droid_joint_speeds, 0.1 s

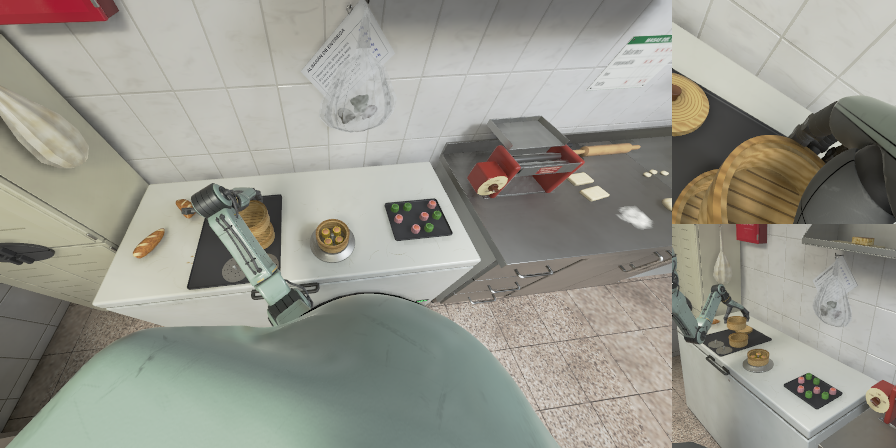R joints -67 25 103 -23 -98 32, 383 531 194, 0 1 -100, 90 43 0, 115, tips 19 -20 143, 28 132 146, 5 131 147, -16 125 145. Torso joints 729. Base. Head 26 56. Camera 94 31 847, 50 25 -83, 44 -90 0

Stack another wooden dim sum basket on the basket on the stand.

[0.48, -0.40, 0.56, 0.25, 0.05, -0.44, 0.00, 0.000, 0.000, 0.000, 0.000, 0.000, 0.000, 0.000, 0.000, 0.000, 0.000, 0.000, 0.000, 0.000, 0.000, 0.000, 0.00, 0.00, 0.00]
